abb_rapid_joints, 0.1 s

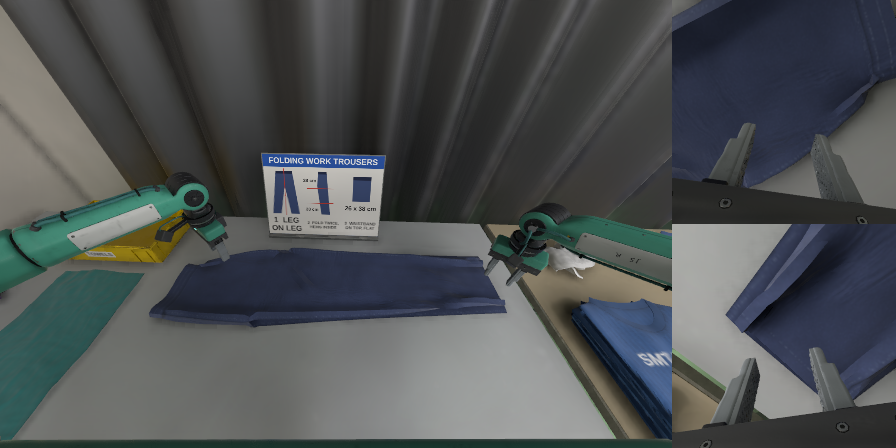R joints 88 75 -102 104 -94 76 -112, 518 -467 84, 0 1 -100, 62 79 0, 46. L joints 78 59 -82 104 83 -89 5, 573 338 130, 1 0 -100, 63 77 0, 51. Torso joints 632. Base. Head 0 42. Camera 138 -1 630, 74 0 -67, 0 -100 0
T_ROB_R: MoveAbsJ [87.7,74.7,-102.0,104.3,-93.8,76.1,-111.8], vmax, fine, tool0;
T_ROB_R: g_MoveTo 45.7;
T_ROB_L: MoveAbsJ [77.9,58.9,-82.0,103.5,83.0,-88.8,5.0], vmax, fine, tool0;
T_ROB_L: g_MoveTo 51.0;
Set_torso [632.0];
Set_base [0.0,0.0,0.0];
Set_head [-0.1,42.0];

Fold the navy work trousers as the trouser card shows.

T_ROB_R: MoveAbsJ [87.2,74.1,-101.6,103.0,-93.4,75.4,-120.5], vmax, fine, tool0;
T_ROB_R: g_MoveTo 48.7;
T_ROB_L: MoveAbsJ [77.2,62.1,-81.4,104.8,83.2,-88.7,10.4], vmax, fine, tool0;
